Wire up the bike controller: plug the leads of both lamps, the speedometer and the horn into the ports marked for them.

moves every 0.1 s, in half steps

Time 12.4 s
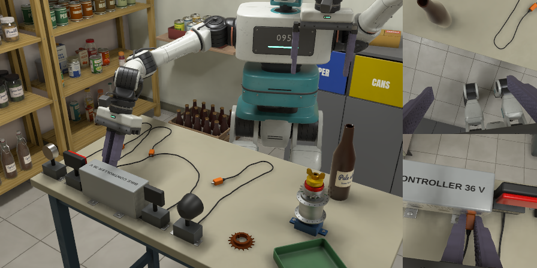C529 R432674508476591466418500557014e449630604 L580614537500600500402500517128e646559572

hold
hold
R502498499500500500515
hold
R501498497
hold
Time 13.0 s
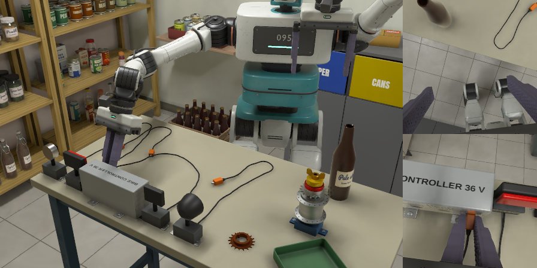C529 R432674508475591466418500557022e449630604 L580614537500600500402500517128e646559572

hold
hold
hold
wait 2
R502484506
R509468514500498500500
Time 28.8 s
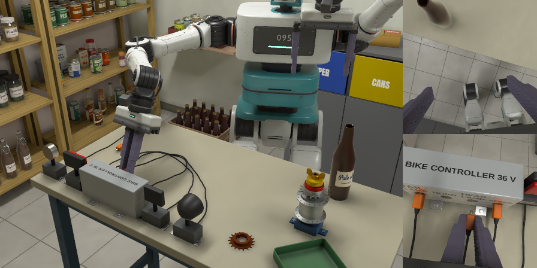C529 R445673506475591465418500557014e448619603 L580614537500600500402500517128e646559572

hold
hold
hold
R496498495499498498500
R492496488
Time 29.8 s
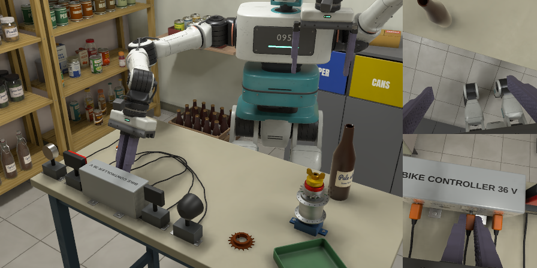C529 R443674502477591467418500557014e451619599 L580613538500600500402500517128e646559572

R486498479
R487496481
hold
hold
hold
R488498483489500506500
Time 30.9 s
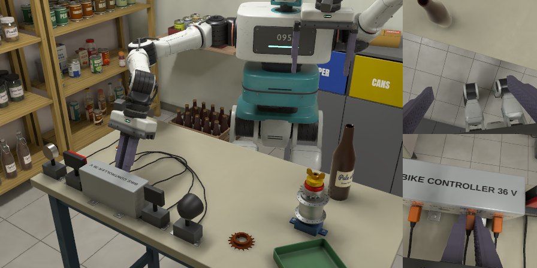C529 R442674501474589464418499557014e451619600 L580613538500600500402500517128e646559572

R487498481487500507500
R487498481489500506500
R487498481489498506500
R487498481487498507500
R487498481489500506500
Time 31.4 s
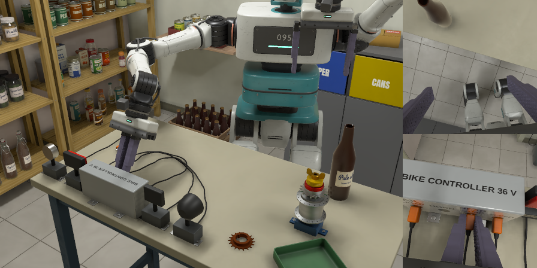C529 R442674501472587459418500557014e449620602 L580613538500600500402500517128e646559572

hold
hold
R495498491
R500498500
R503498501
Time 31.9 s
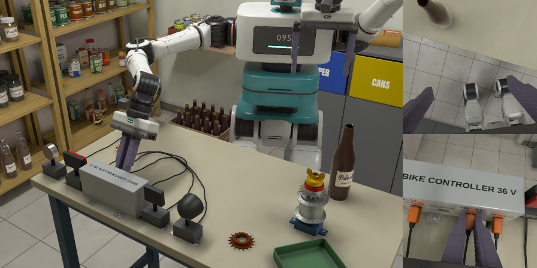C529 R442674501471586458418500557014e448620603 L580614537500600500402500517128e646559572

R503498501
hold
hold
R502498499498500501514
hold
R499498498
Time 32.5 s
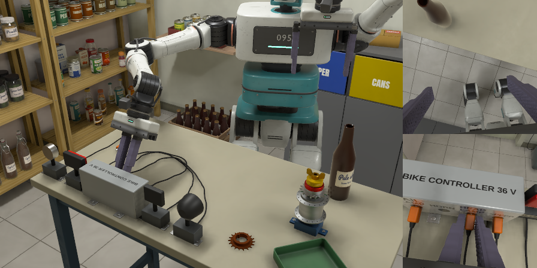C529 R442674501471585457418500557027e448620604 L580614537500600500402500517128e646559572

hold
hold
hold
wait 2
R504486505
R507470513
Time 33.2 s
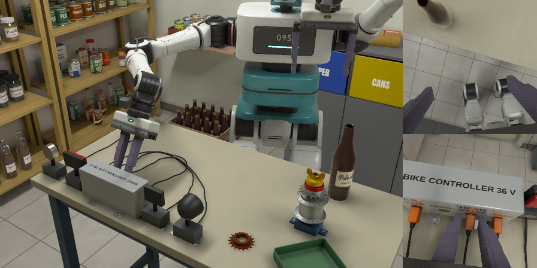C529 R442673501470585457418500557028e448620604 L580614537500600500402500517128e646559572

R503458533502500499500
R498462556
R489482578503500497500
R482504593505500496500
R478514601507500495500
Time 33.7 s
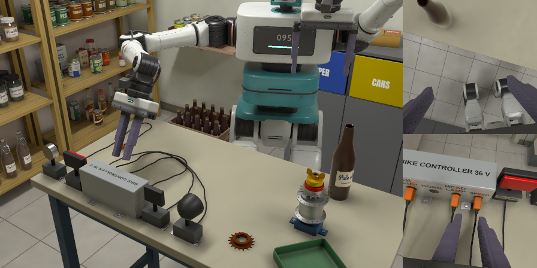C529 R440667518471586458418500557028e441617618 L580614537500600500402500517128e646559572

R479516603507500495500
R479516603507500495500
R478516601507500495500
R478516595507500495500
R482514587507500495500
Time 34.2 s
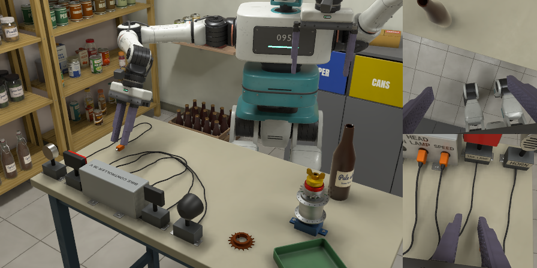C529 R435670545475589463418500557028e436616644 L580614537500600500402500517128e646559572

R487510566
R492508543504500499500
R495504521
hold
R500500500
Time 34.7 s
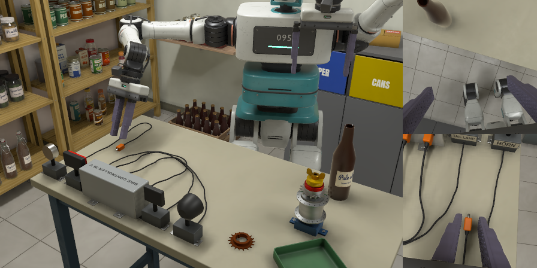C529 R433672556476590465418500557028e436614654 L580614537500600500402500517128e646559572

hold
R500504500
R502516499500498500500
R503532501500496500500
R503538501
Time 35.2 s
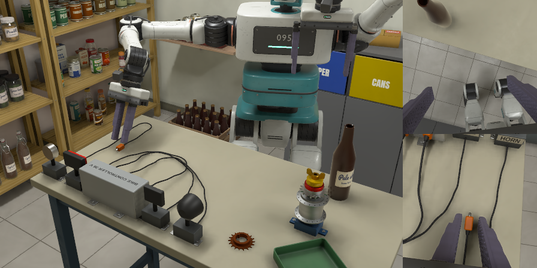C529 R433677556476591465417500555028e436614654 L580614537500600500402500517128e646559572

R502538499500498500500
R502530499
R500520500
R500510500
hold
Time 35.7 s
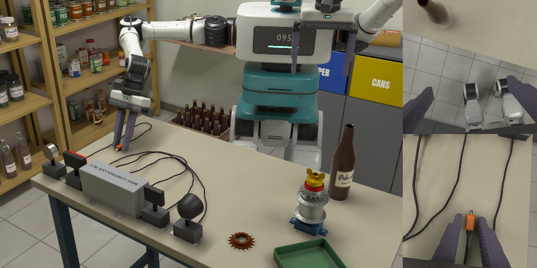C529 R433682556477590464416500555028e436615654 L580614537500600500402500517128e646559572

hold
R500502500500500500472
hold
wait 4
R500500500
R500484500
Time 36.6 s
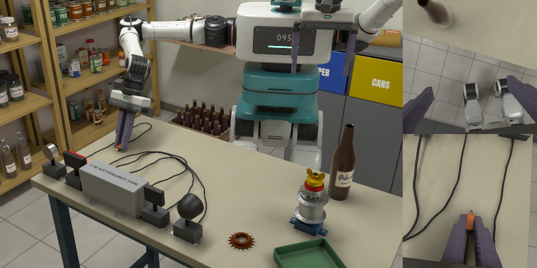C529 R433682556477590464416500555014e436615654 L580614537500600500402500517128e646559572

R499464498
R504444488
R510436475
R524450449
R535472424
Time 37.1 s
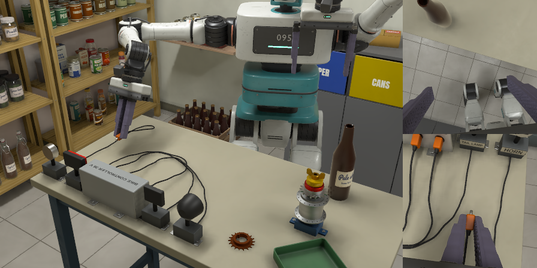C529 R436669550477591464416500555014e436615647 L580614538500600500402500517128e646559572

R540488409500502500500e504504399
R543496406
R545498406
R545502406498502501500
R543500404
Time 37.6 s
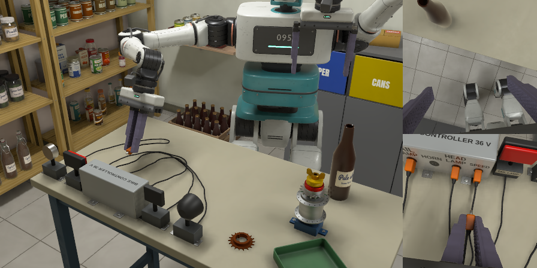C529 R448668525477591465417500556014e440617619 L580614537500600500402500517128e646559572

R541500407
R535502418
R526508429498502501500
R510518444
R499526454
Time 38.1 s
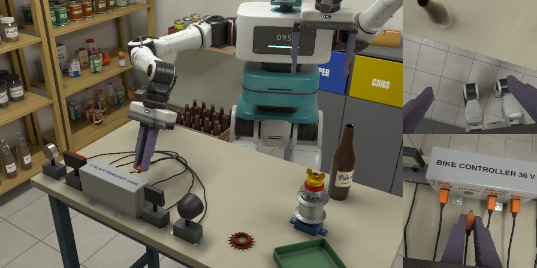C529 R456670503476591465418500557014e452618599 L580614537500600500402500517128e646559572

R493526468
R494518483
R495508493
hold
hold
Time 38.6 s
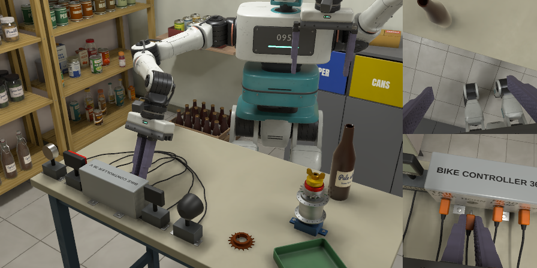C529 R455674499476590465418500557014e454619595 L580614537500600500402500517128e646559572

hold
R496498495
R492496488
R490496484
R489498487
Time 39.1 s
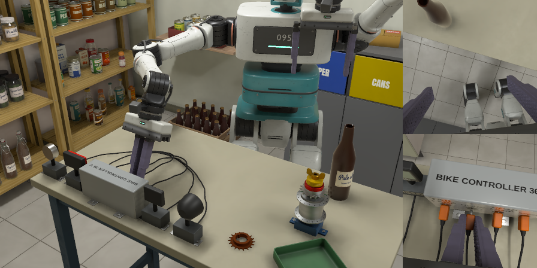C529 R453673496476591465418500557014e456619594 L580614537500600500402500517128e646559572

R490500489
R491500486
R488498483
R486498479
R487496481
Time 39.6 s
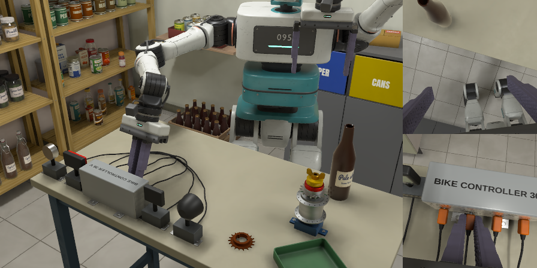C529 R452674495477592468418500557014e458619591 L580613538500600500402500517128e646559572

hold
hold
R487498481491500505500
R487498481487500507500
R487498481487500507500
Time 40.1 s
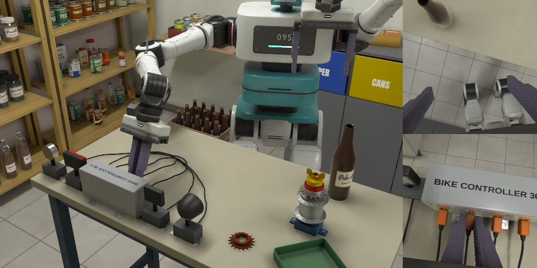C529 R452674495476591466418499557014e458619592 L580613538500600500402500517128e646559572

R487498481487500507500
R487498481487500507500
R487498481487498507500
R486498479487498507500
R486498479487500507500
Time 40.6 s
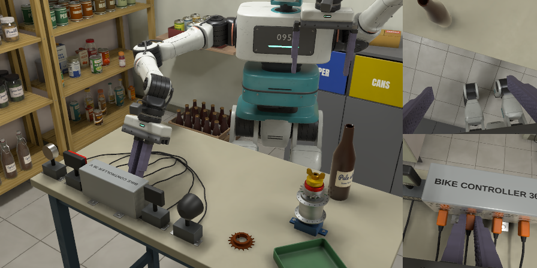C529 R452674495473588462418499557014e456620594 L580613538500600500402500517128e646559572

R486498479487500507500
R487498481489500506500
R487498481
hold
hold
R495498491
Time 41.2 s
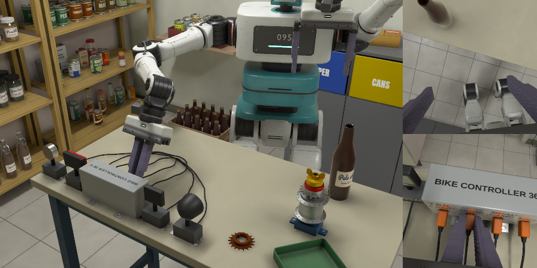C529 R452674494471587460418499557014e455620595 L580613538500600500402500517128e646559572

R500498500
R501498502492500503500
hold
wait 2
R500498500498500501514
R499498498
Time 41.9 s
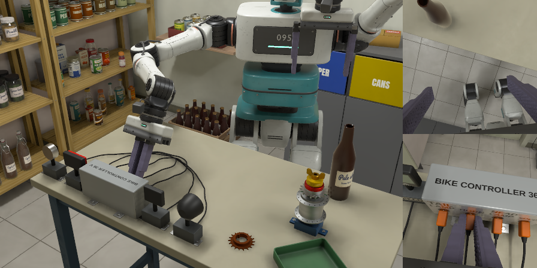C529 R452674494471586457418500557014e454620596 L580614537500600500402500517128e646559572

hold
hold
hold
hold
hold
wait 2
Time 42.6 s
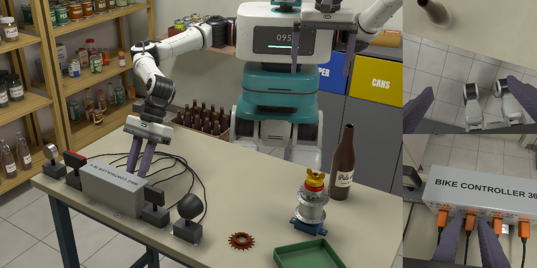C529 R451674494470585457418500557028e453620597 L580614537500600500402500517128e646559572

R503488503
R505472509500500500540
R510454516500500500540
R512444523500500500540
R516438533500500500540
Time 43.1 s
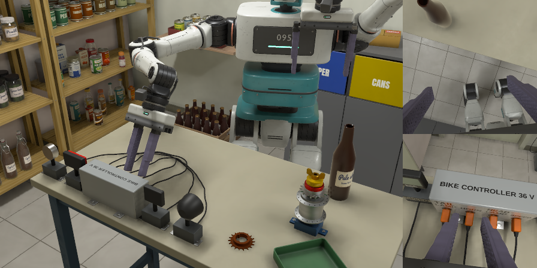C529 R453665498470585456418500557049e452617598 L580614537500600500402500517128e646559572

R517438541502500499528
R518442545
R517450541
R513462531
R509474520
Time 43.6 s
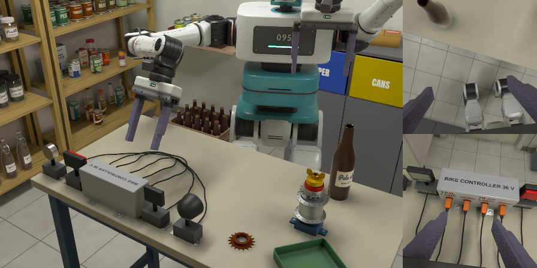C529 R458651508471585457418500557077e448612604 L580614537500600500402500517128e646559572

R503488509
hold
hold
hold
hold
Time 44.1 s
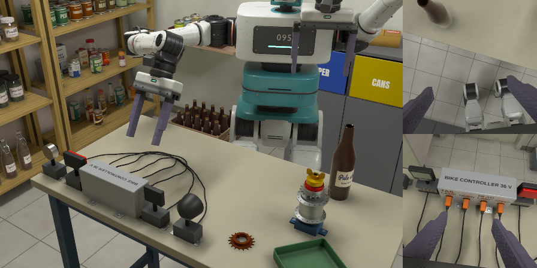C529 R458649509471585457418500557077e448611604 L580614537500600500402500517128e646559572

hold
hold
hold
hold
hold
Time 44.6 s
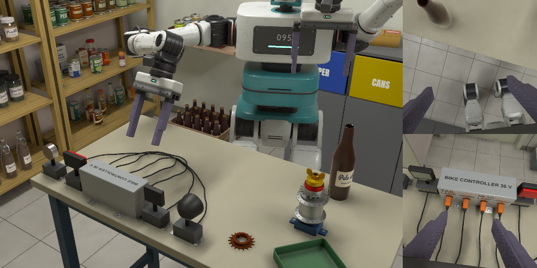C529 R458649509471585457418500557077e448611604 L580614537500600500402500517128e646559572

done
